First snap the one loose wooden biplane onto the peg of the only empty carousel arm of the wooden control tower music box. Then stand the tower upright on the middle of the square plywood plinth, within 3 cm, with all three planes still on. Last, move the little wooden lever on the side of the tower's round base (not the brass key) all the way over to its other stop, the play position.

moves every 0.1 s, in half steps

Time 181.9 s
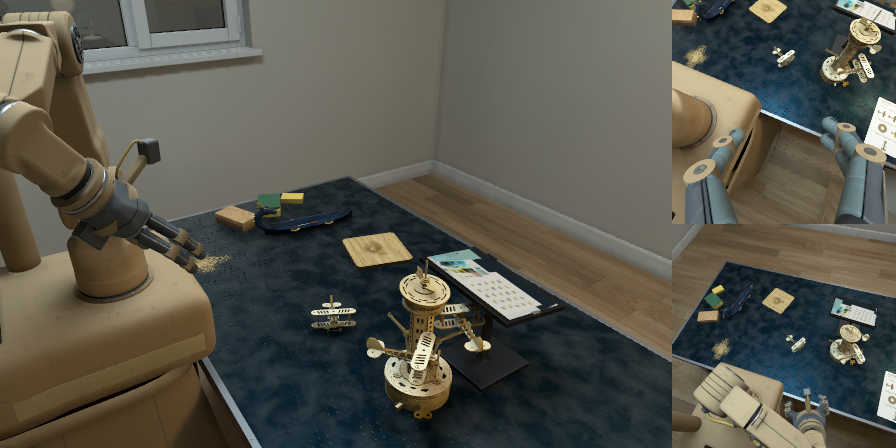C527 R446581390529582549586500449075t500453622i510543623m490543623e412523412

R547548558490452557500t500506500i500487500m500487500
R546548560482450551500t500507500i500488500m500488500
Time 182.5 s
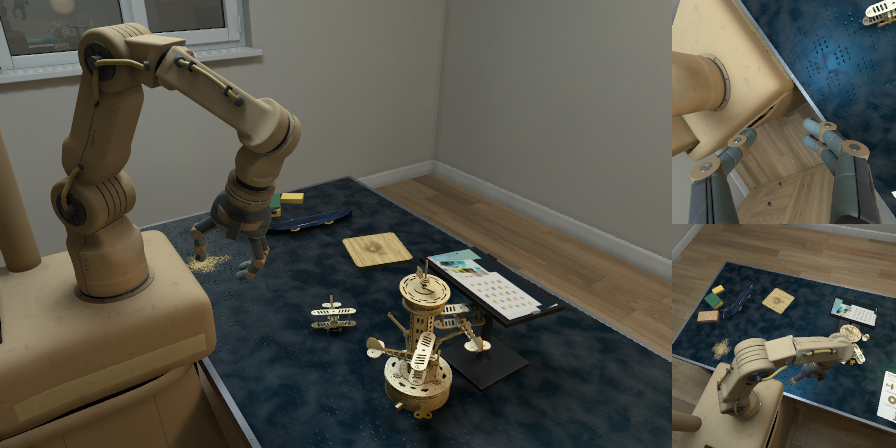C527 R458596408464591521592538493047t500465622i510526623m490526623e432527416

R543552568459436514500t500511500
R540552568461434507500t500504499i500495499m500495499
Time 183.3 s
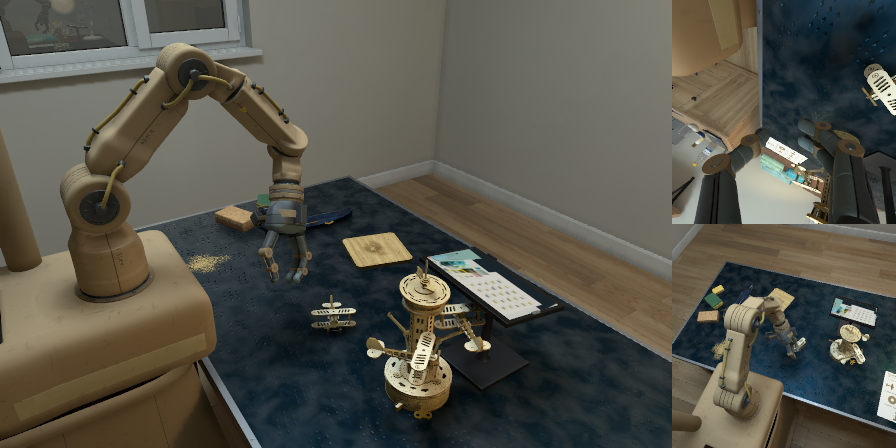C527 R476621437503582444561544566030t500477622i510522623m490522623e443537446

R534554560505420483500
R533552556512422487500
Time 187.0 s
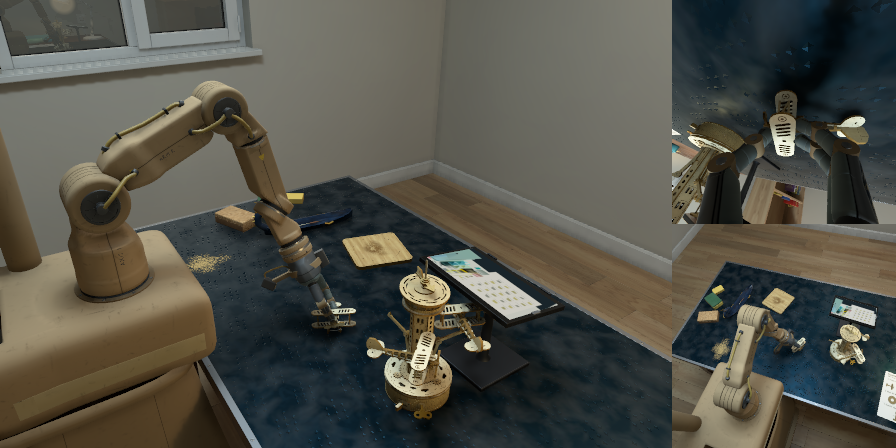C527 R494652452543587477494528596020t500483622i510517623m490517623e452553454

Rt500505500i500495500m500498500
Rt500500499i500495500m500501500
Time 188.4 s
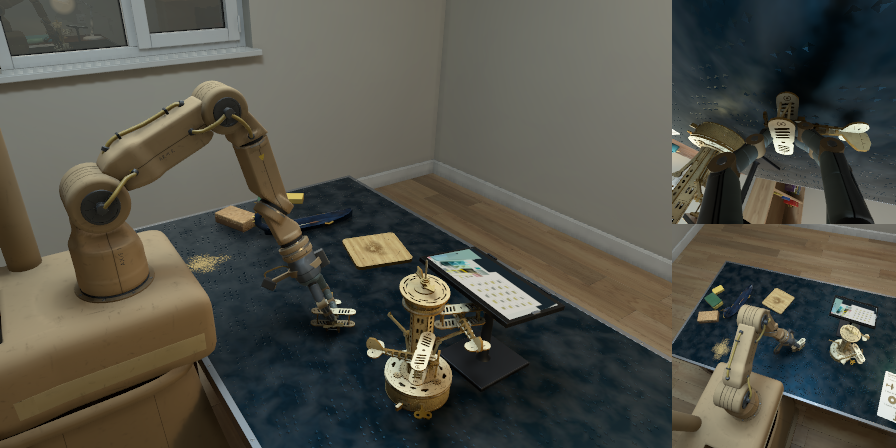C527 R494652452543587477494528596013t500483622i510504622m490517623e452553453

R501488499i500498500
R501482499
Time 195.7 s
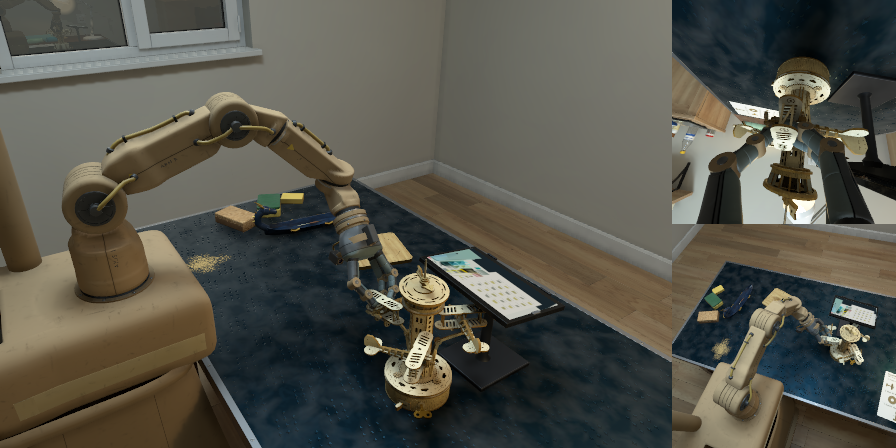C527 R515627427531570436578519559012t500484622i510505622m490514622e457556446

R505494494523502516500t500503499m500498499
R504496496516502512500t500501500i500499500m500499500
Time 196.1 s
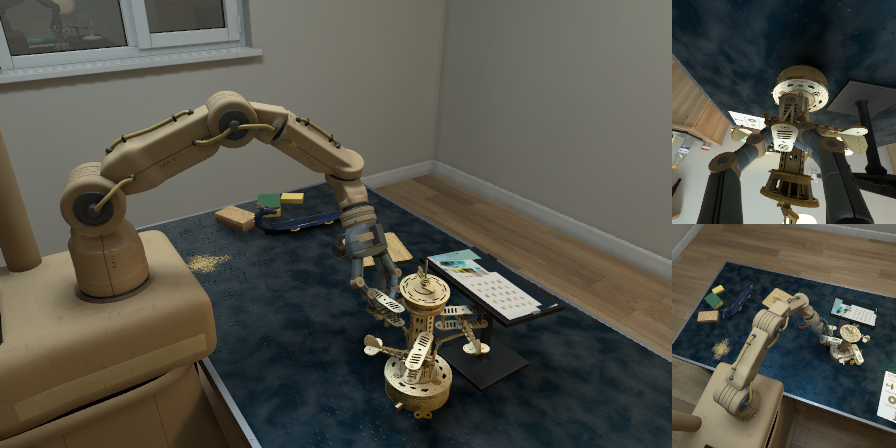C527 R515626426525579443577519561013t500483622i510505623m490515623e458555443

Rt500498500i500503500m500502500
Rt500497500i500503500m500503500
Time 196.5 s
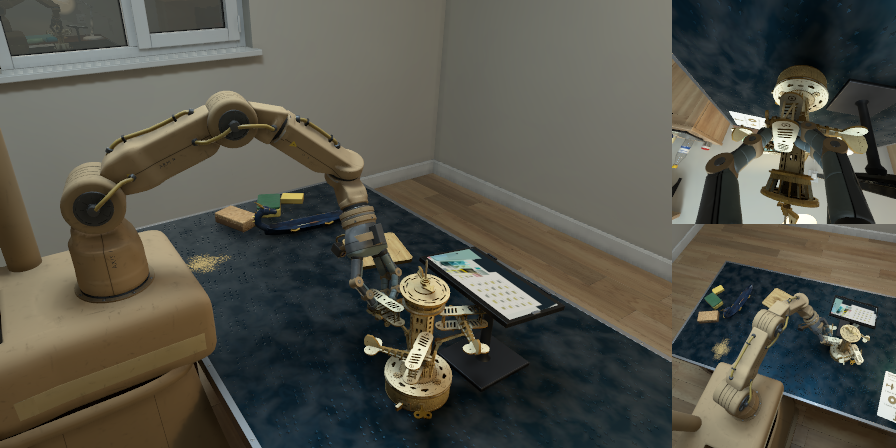C527 R515626426525579443577519561019t500480622i510508623m490518622e458555443

Rt500488500i500521500m500519500
Rt500492500m500519500
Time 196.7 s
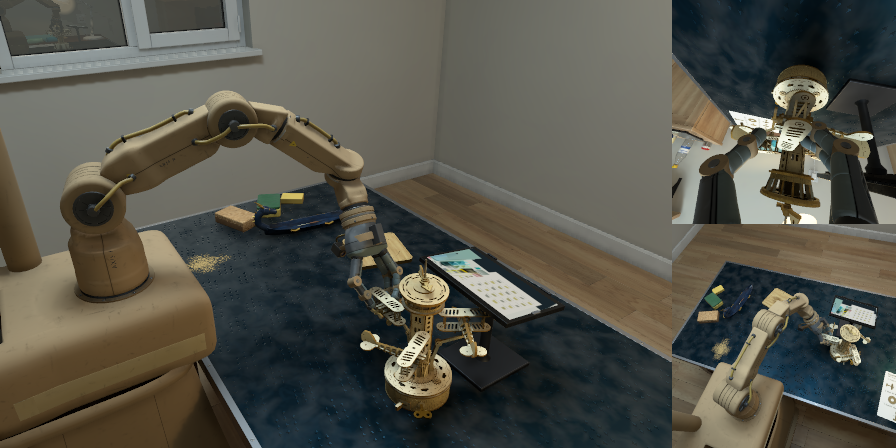C527 R515626426525579443577519561036t500473622i510520623m490525622e458555443

Ri500512500m500516500
R501502499501500501500t500499500i500509501m500512500
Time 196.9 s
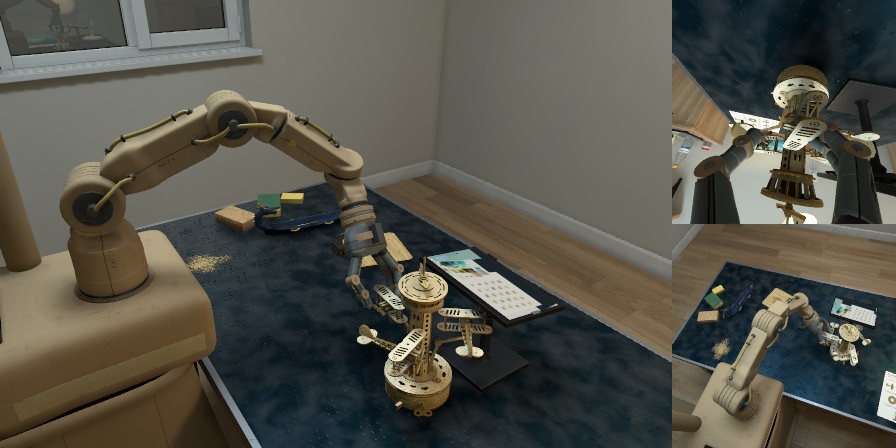C527 R515626426525579443577519560046t500469622i510527622m490533622e458554443

Ri500507501m500510500
R503498497
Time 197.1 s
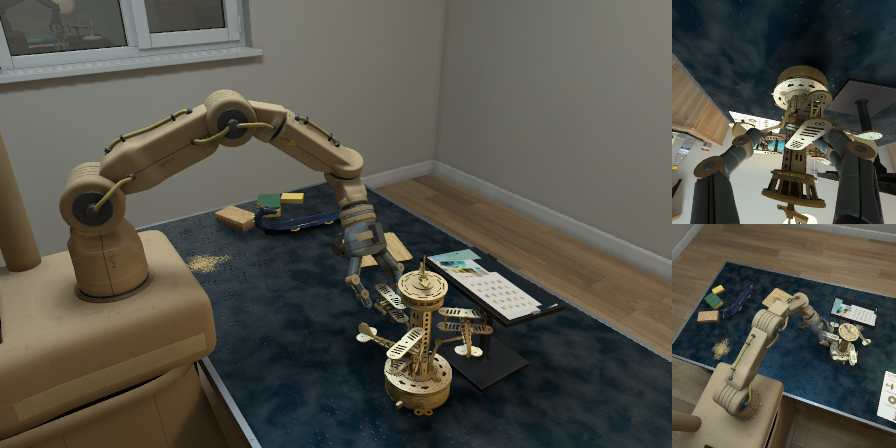C527 R515626426525579444577519561050t500469622i510531622m490536622e458554443

R500494497504500498500m500506501
R496492493529506489500i500500501m500500501
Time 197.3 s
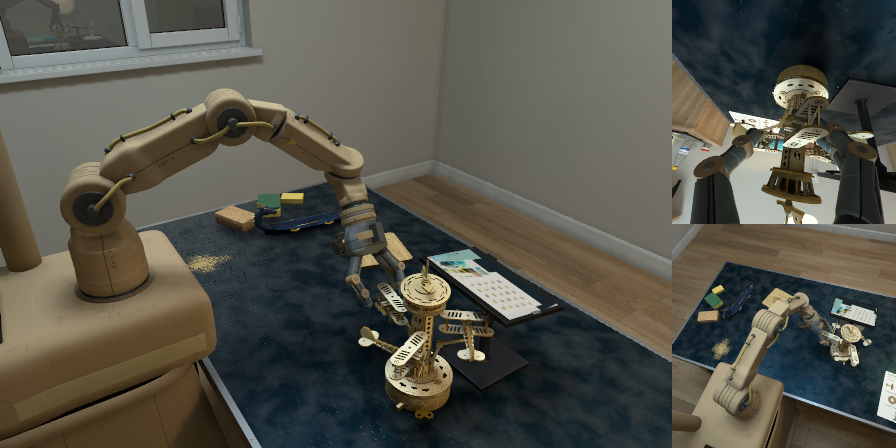C527 R515625426525580445578518561054t500469622i510533623m490541622e457553442

R488492489553512482500i500497500m500491501
R486494489541510486500m500489500
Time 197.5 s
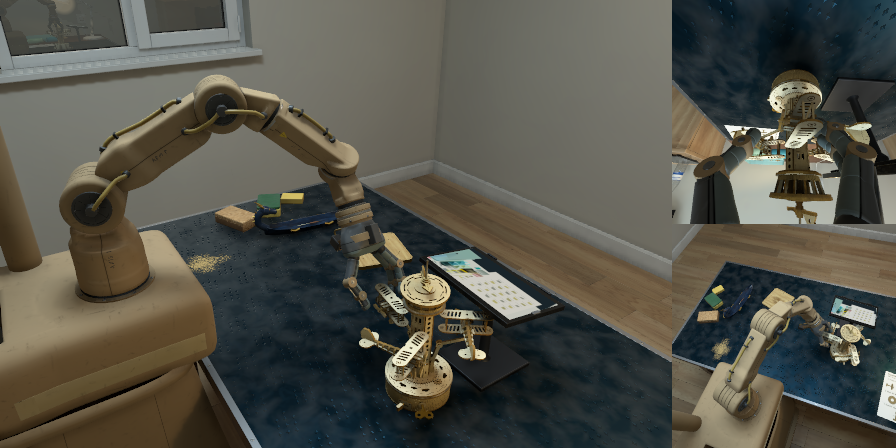C527 R514625425529587460581500559053t500469622i510533624m490539623e454546437

R490498493i500497500
R496502499503502500500i500498500m500495500
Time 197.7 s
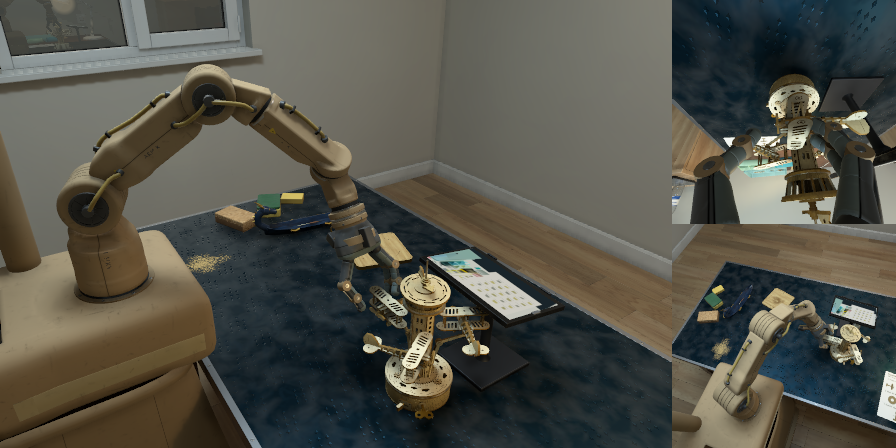C527 R513624425530589465582495558048t500469622i510531623m490532623e453543435

hold
hold
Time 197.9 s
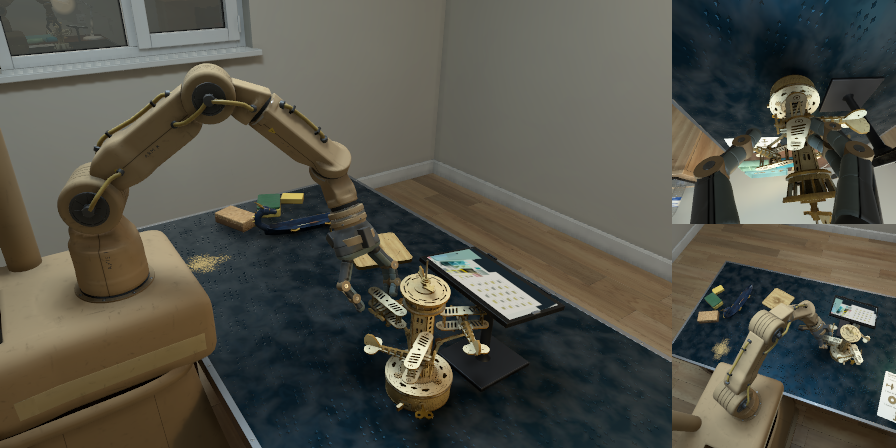C527 R512624425530589465582494557047t500469622i510530623m490531623e453543435

Rm500499500
hold
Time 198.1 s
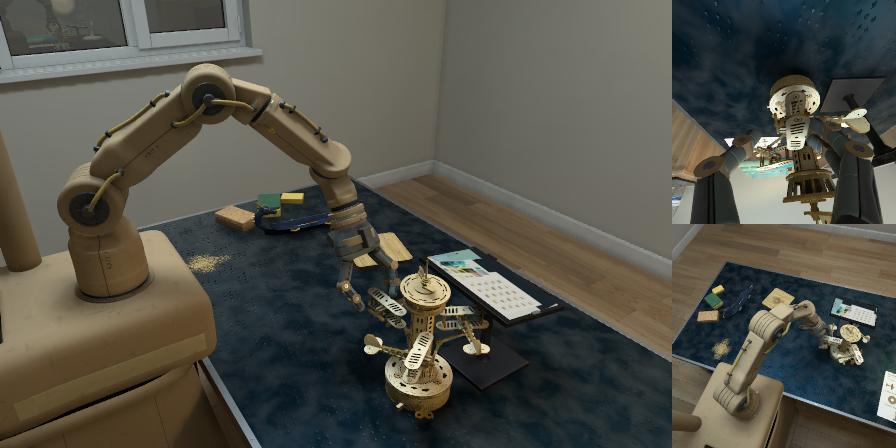C527 R512624425530589465582495557047t500469622i510530623m490530623e453543435

hold
R504508501500502500500
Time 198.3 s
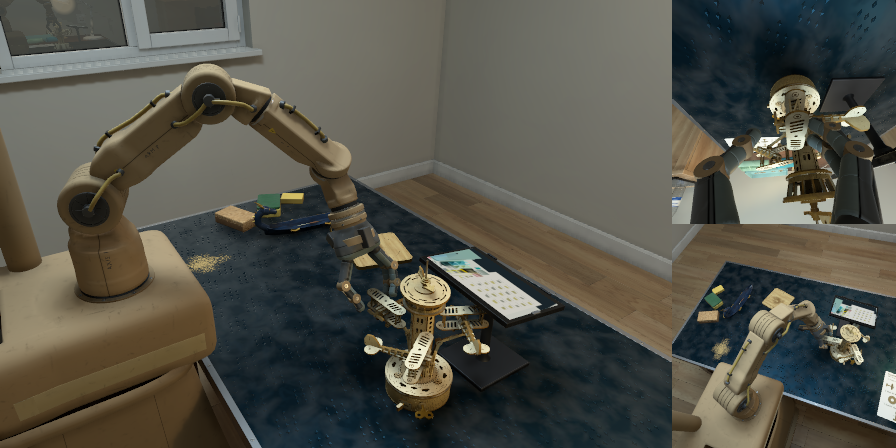C527 R512624425530589465582495557047t500469622i510530623m490530623e453543435

R506516503500504500500
R504516501500504500500
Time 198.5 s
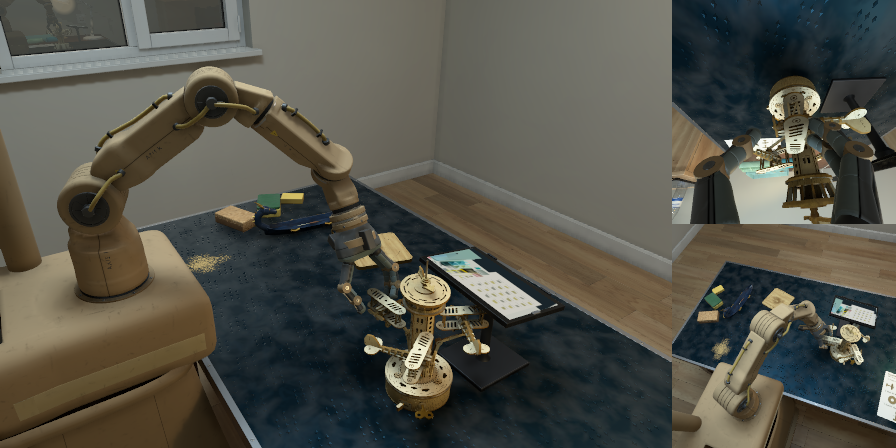C527 R513626425529589465583495556047t500469622i510530623m490530623e454545436

R501512499
R501510499
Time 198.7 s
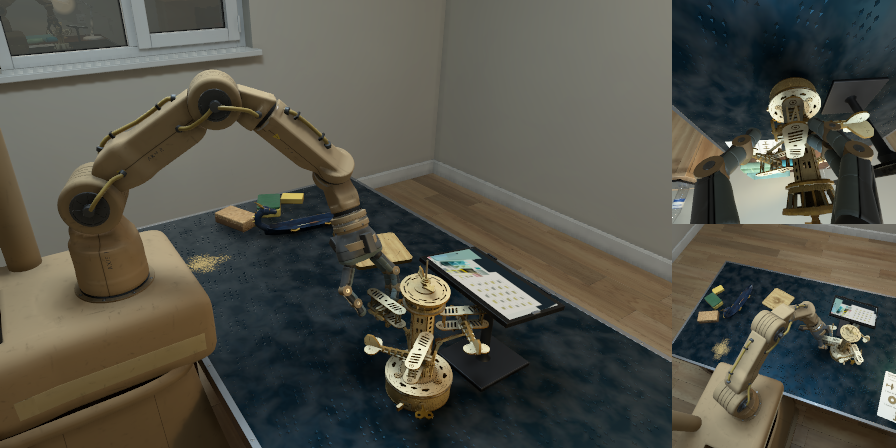C527 R513627425529589465583494555047t500469622i510530623m490530623e455545436

R500512500
R501514499
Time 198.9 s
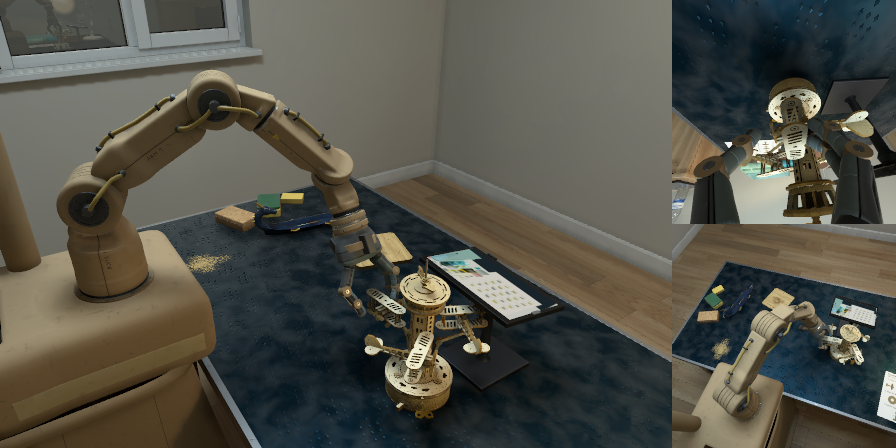C527 R513627425530589465583494555046t500469622i510530623m490530622e455546436

R501514499
hold
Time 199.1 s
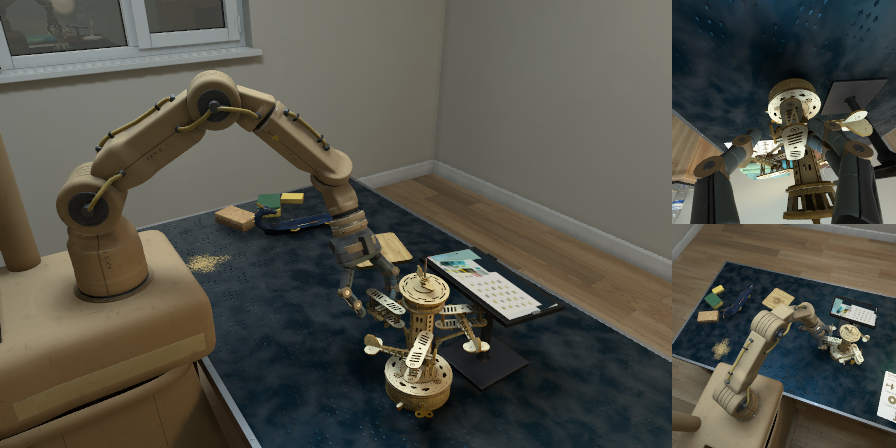C527 R513628426530588465583493555046t500469622i510530623m490529622e455546436

R501510496m500501502
R501504496
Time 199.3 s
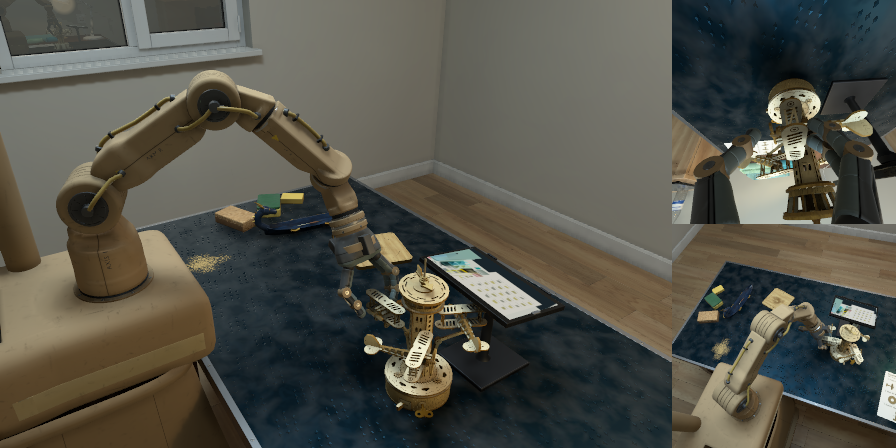C527 R513628425531588465583493555046t500469622i510530623m490529622e455546436

R500498497
R501488499m500500502
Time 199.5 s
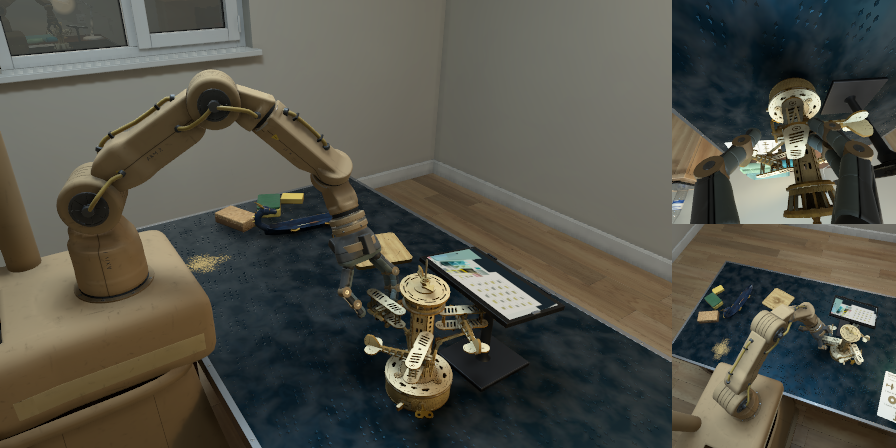C527 R513628425530589465583493555047t500469622i510530623m490530623e454545436

R501482499
R501486499m500499500
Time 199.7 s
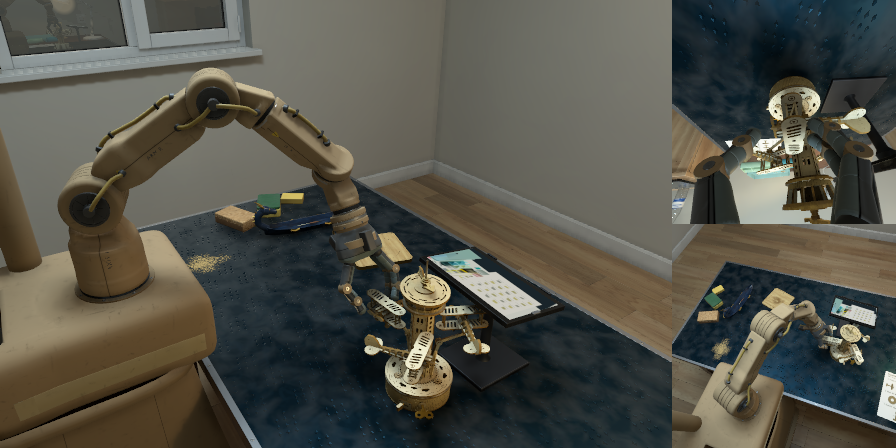C527 R513625425529589465583494555047t500469622i510530623m490531624e454544436

hold
hold
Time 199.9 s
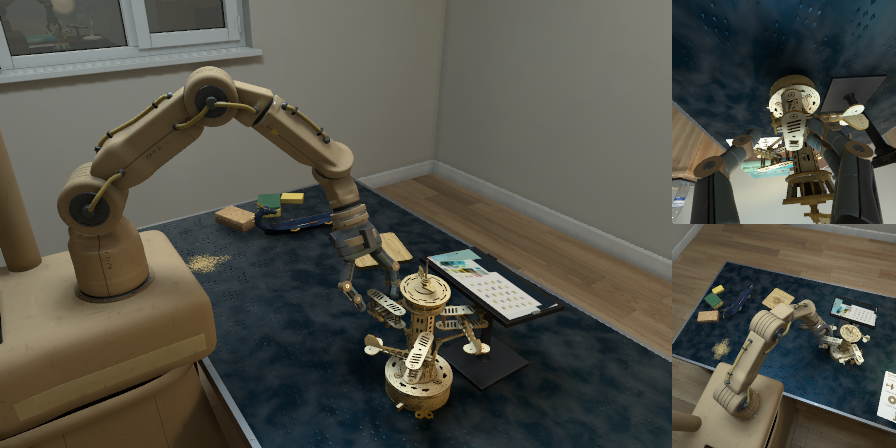C527 R513625425529589465583494555046t500469622i510530623m490530624e454544436

Rm500500499
R500500500501502501500t500498500i500502500m500503499
R494492500504508504500t500492500i500508500m500508500
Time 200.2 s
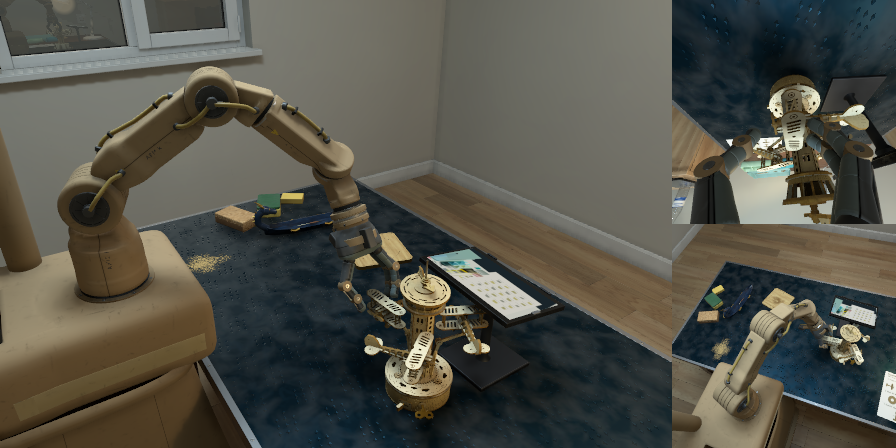C527 R513625425529589465584495555047t500469622i510530623m490530623e454544436

R484480499510518507500t500487500i500513500m500514500
R474468495519530512500t500483500i500517500m500517500
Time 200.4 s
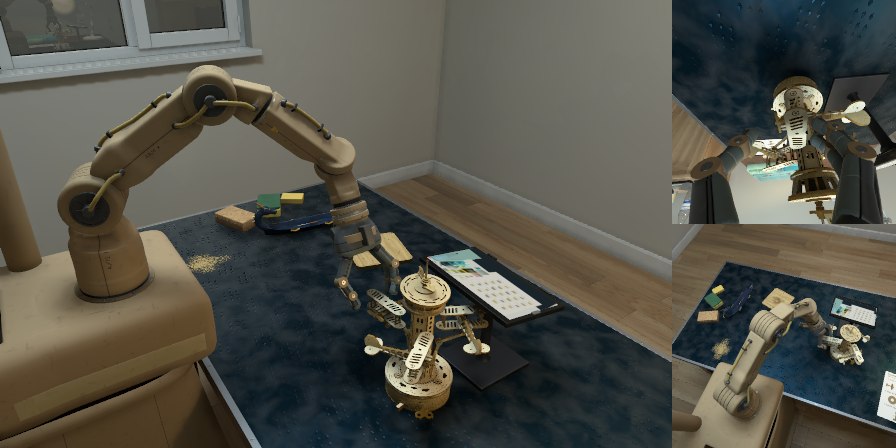C527 R511623425524591466587495549058t500463622i510536624m490536624e453543435

R467458491527542518500t500483500i500517500m500517500
R463452484540554519500
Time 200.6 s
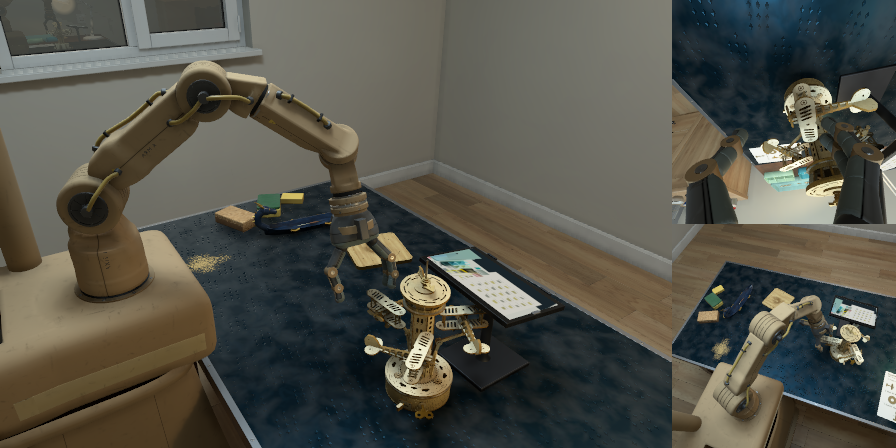C527 R507618425514595473594496535079t500453623i510546624m490546624e452541433

R463450476549560518500
R471452464556560514500
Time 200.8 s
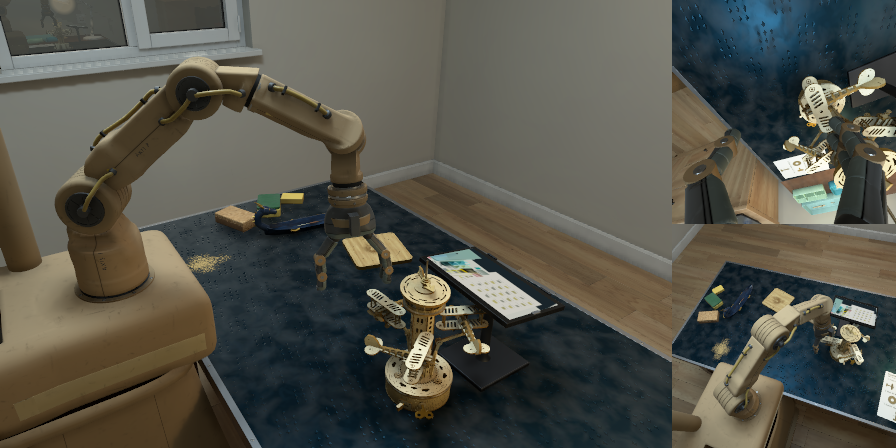C527 R503613422503599488599498512090t500447622i510552624m490552624e451539427

R480460457561560508500
R493470449564558500500
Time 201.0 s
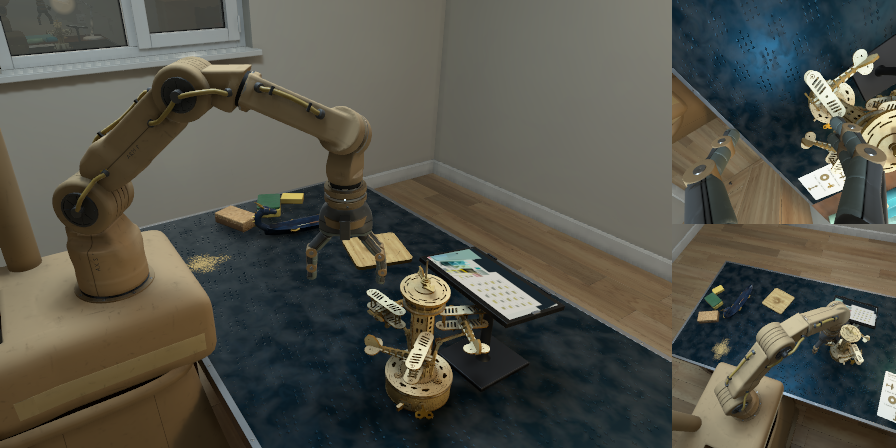C527 R500608418500599511599501489091t500447622i510552624m490552624e449538420

R507478446562556490500
R523486447559552481500
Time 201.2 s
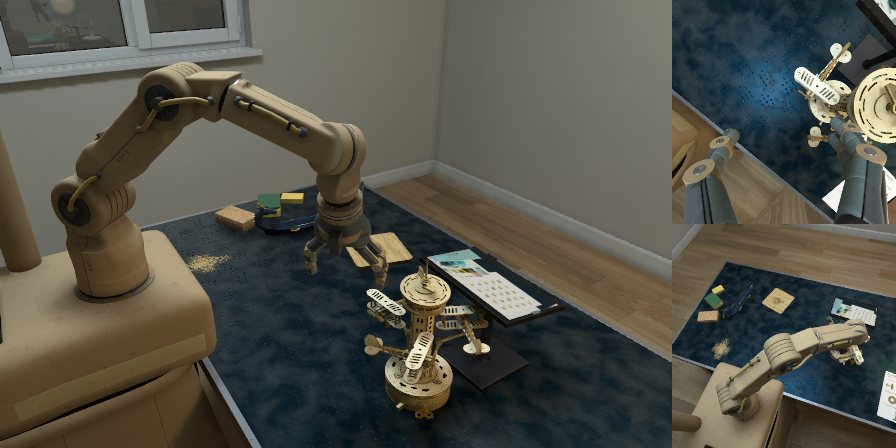C527 R501605413509594534595503469092t500446622i510552624m490552624e448539412

R535492448556550476500
R544498454549546472500
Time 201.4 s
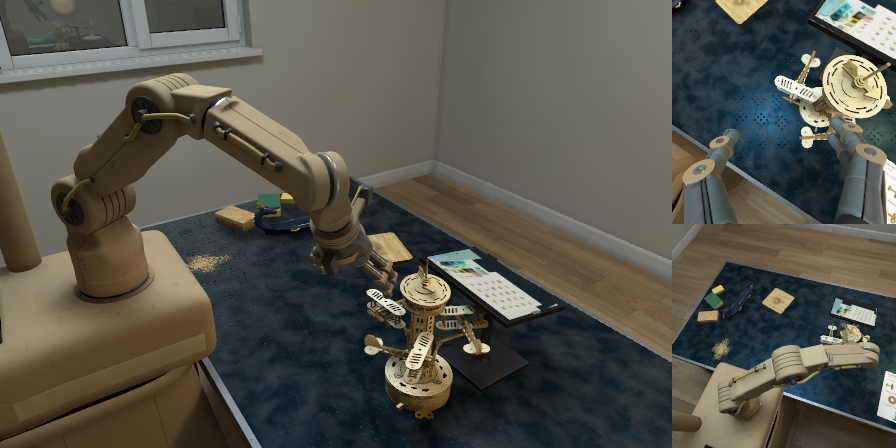C527 R505604408524583550588504452092t500446622i510552624m490552624e447541404

R547502462540540469500
R546504472529534472500
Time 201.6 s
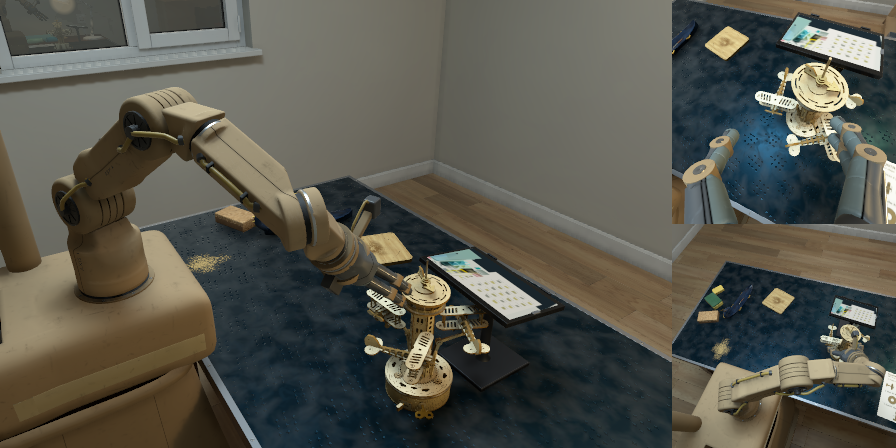C527 R510604403541570558580503439092t500446622i510552624m490552624e446544399

R540504480519528477500
R529504489514518483500
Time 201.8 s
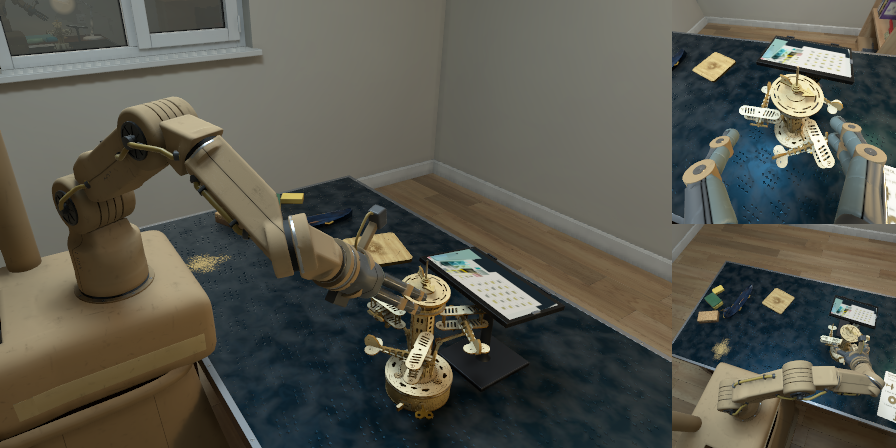C527 R514604401551563558574502433092t500446622i510552624m490552624e446546397

R521504495508512488500
R513504498
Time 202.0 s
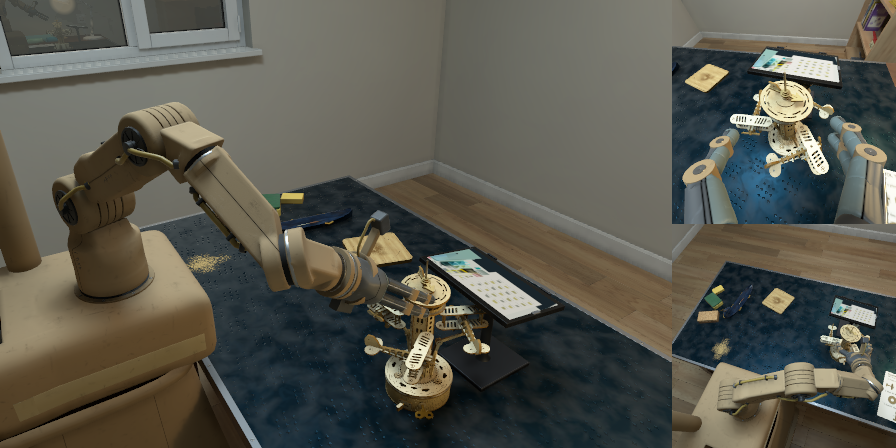C527 R517604400559557558569501428092t500446622i510552624m490552624e447547396

hold
hold
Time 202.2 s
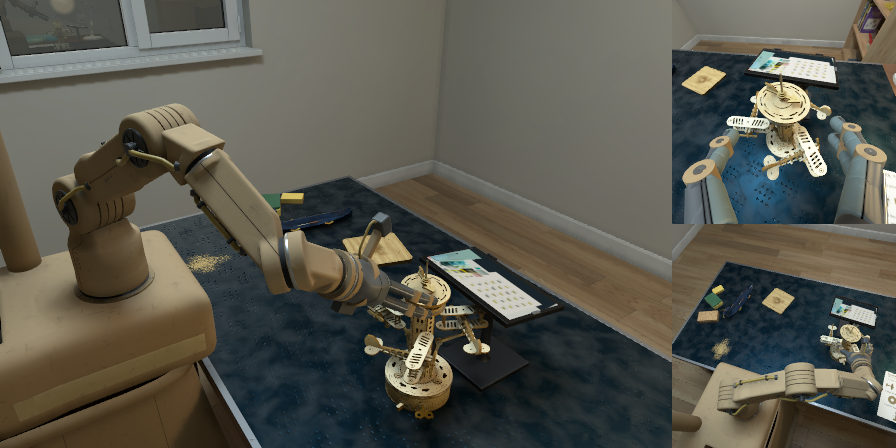C527 R518604400560556557569500428092t500446622i510552624m490552624e447547396

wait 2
R500500503
R500500506
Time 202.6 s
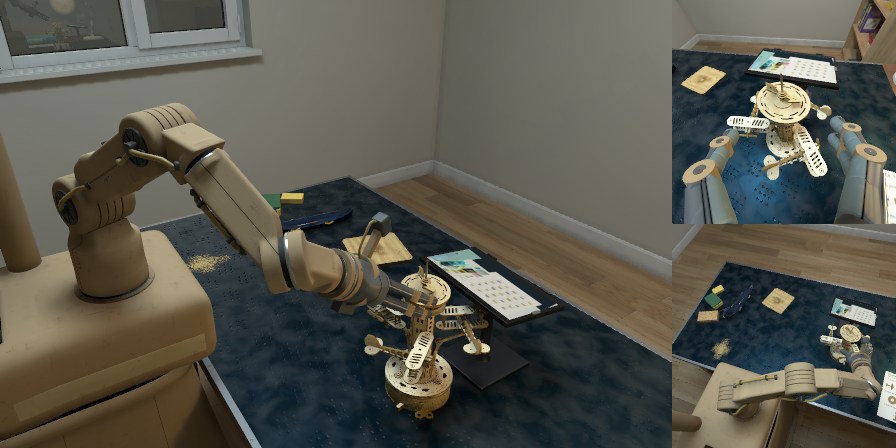C527 R518604400560556557569500428092t500446622i510552624m490552624e447547396

hold
R501500501501500499500
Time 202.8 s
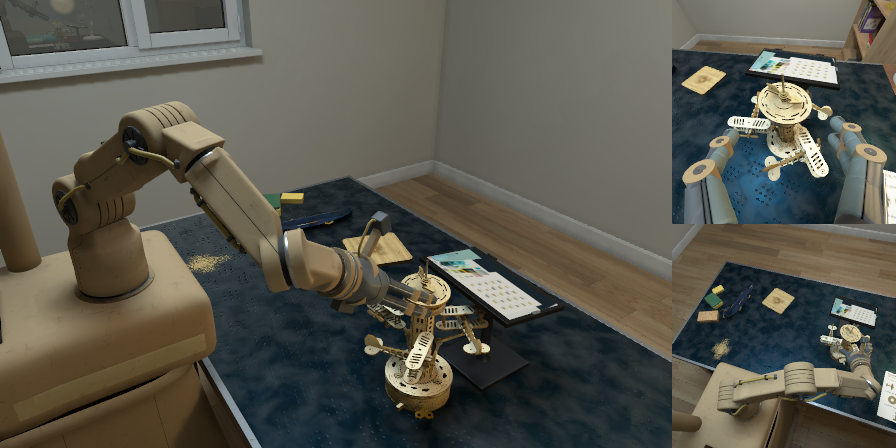C527 R518604401560556557569500428092t500446622i510552624m490552624e447547397

hold
R501500501500500500500
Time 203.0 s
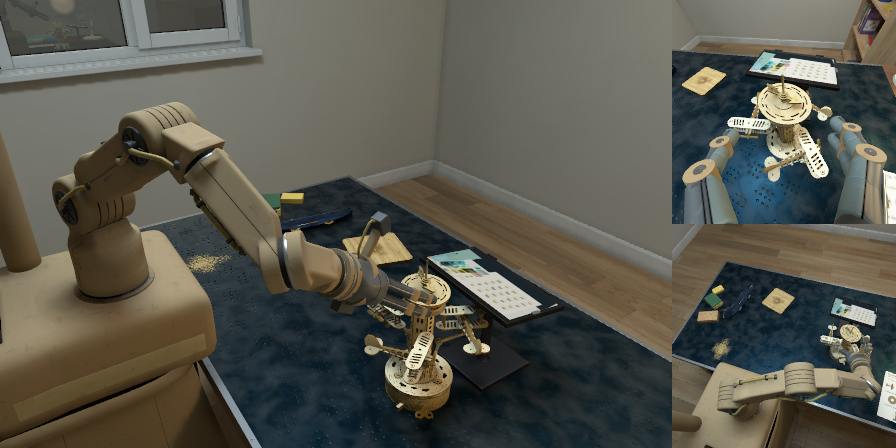C527 R518604400560556557569500428092t500446622i510552624m490552624e447547396

R503502503
R509508508
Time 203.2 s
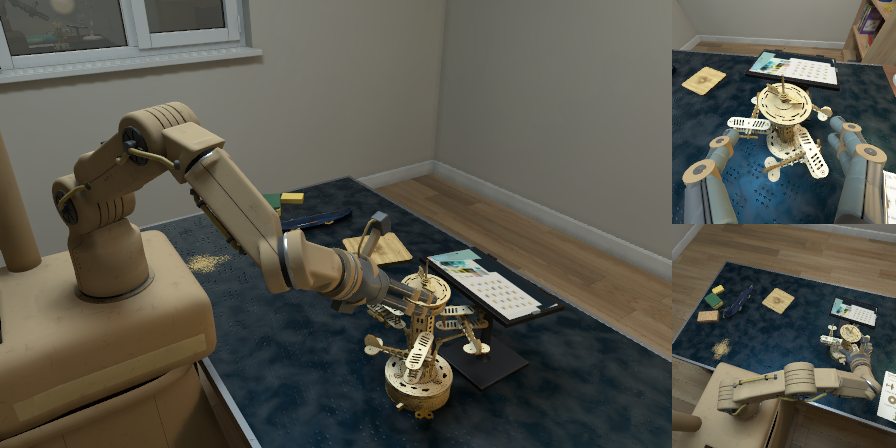C527 R518604401560556557569500428092t500446622i510552624m490552624e447547397

R516516515
R528526526
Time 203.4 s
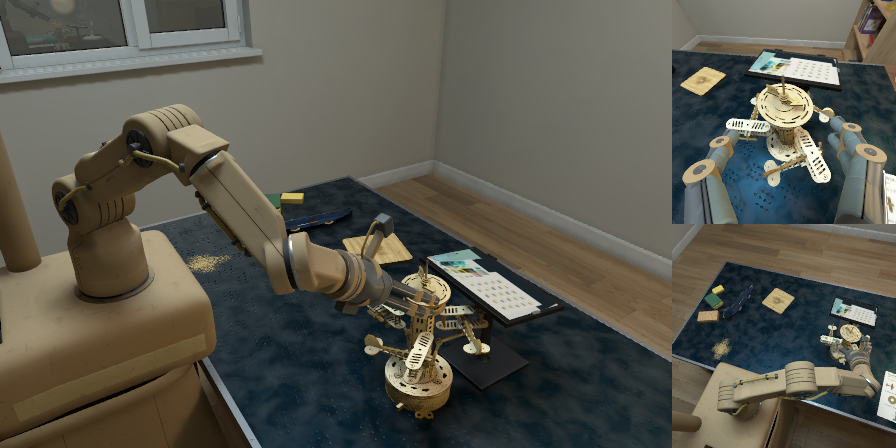C527 R519606402560556557569500428092t500446622i510552624m490552624e448548397

R535534533
R536534534
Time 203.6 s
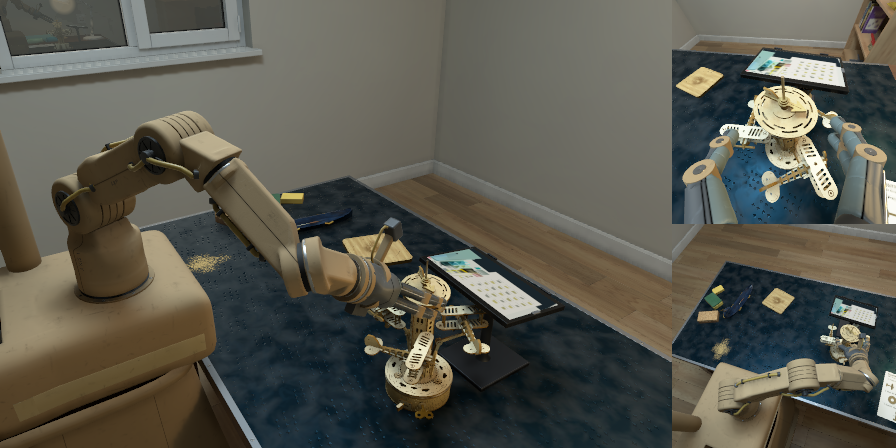C527 R523610406560556558569500428092t500446622i510552624m490552624e451551398

R532530530
R526524525
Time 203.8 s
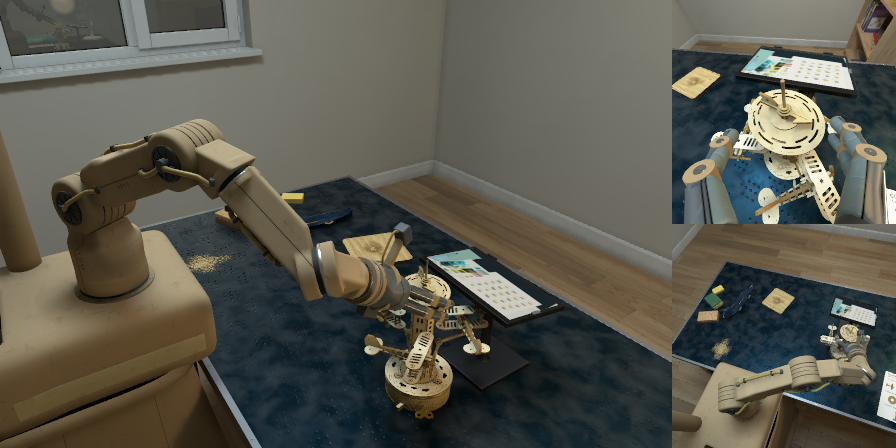C527 R526612409560556558569501428092t500446622i510552624m490552624e453554400

R522520521
R517514514
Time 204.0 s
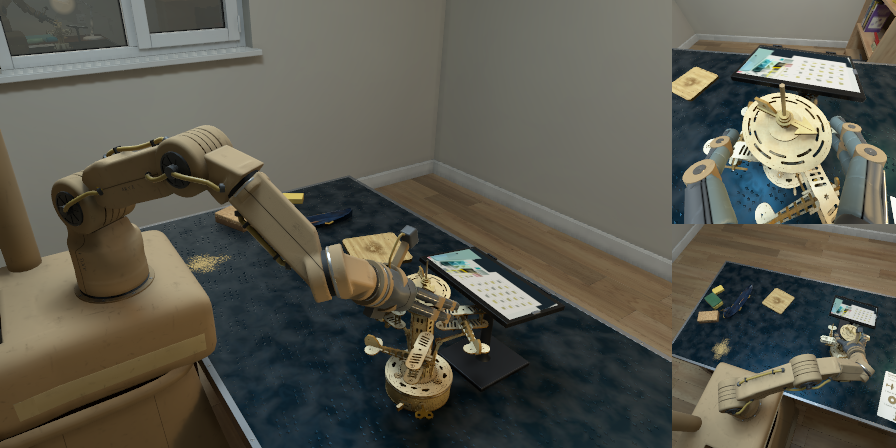C527 R529615411560556558569500428092t500446622i510552624m490552624e455556401

R512508508
R504506504
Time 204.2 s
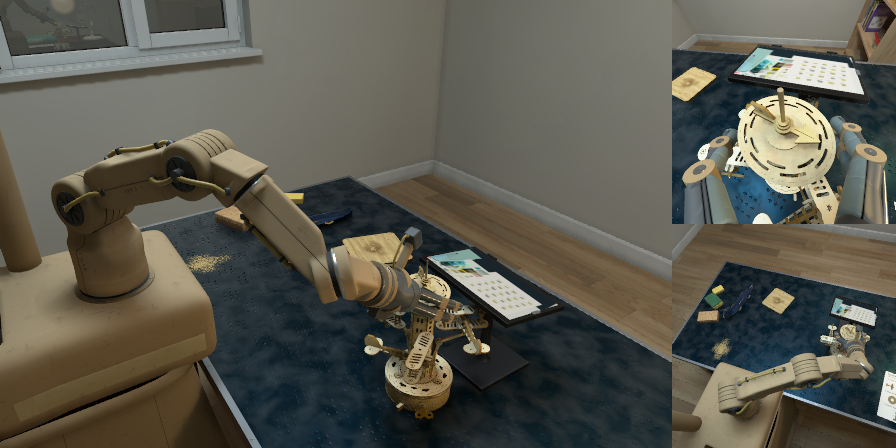C527 R530616412560556558569500428092t500446622i510552624m490552624e456557401

R501502501
hold
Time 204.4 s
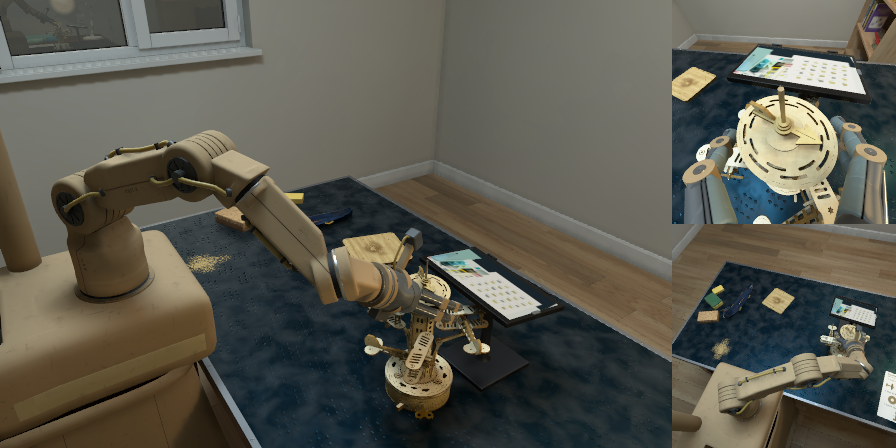C527 R530617413560556557569500428092t500446622i510552624m490552624e456557401

Rt500503500i500499500m500499500
Rt500506500i500496500m500496500
hold
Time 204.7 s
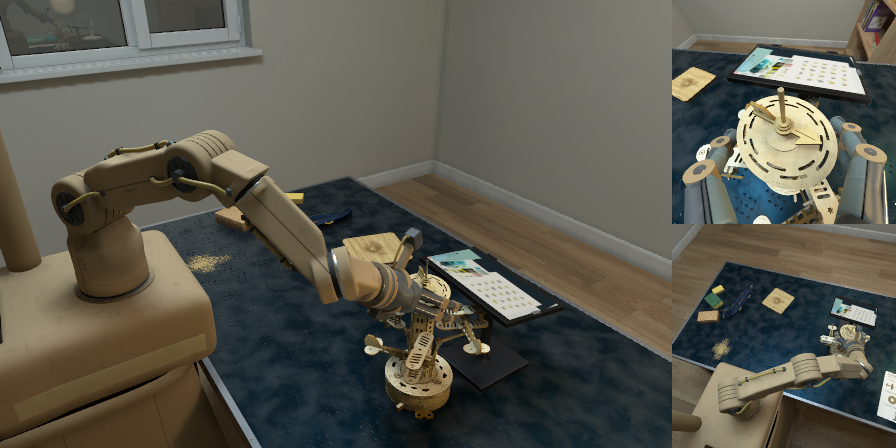C527 R530616413560556557569500428089t500449622i510552624m490551624e456557401

hold
Ri500496500m500496500
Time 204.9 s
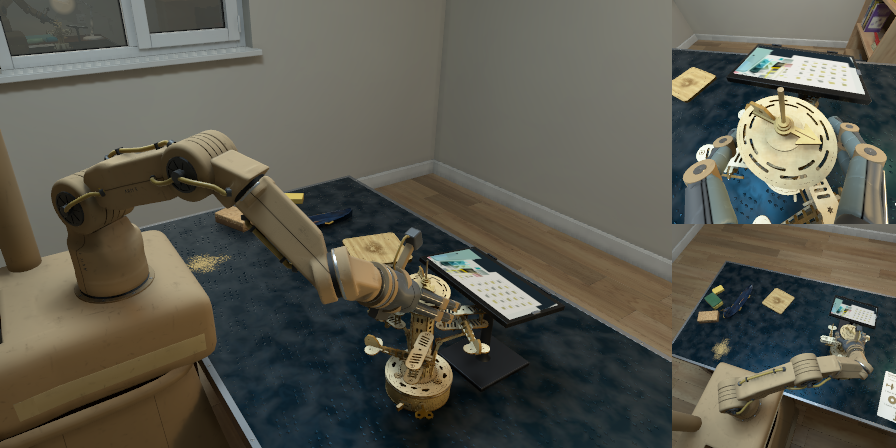C527 R530616413560556557569500428082t500452622i510548624m490548624e456557401

Rt500501500
Rt500502500i500496500m500496500
Rt500503500i500496500m500496500
Rt500503500i500496500m500496500
Rt500503500i500496500m500496500
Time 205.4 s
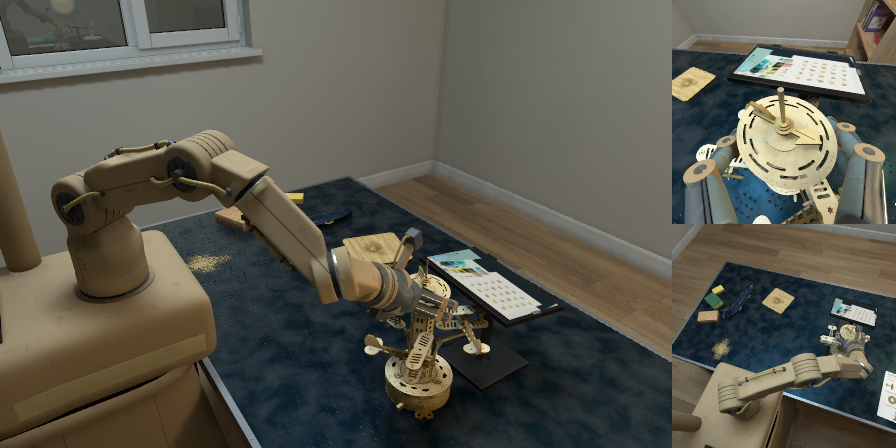C527 R530616413560556557569500428076t500454622i510545623m490545624e456557401

Rt500503500i500496500m500496500
Rt500503500i500496500m500496500
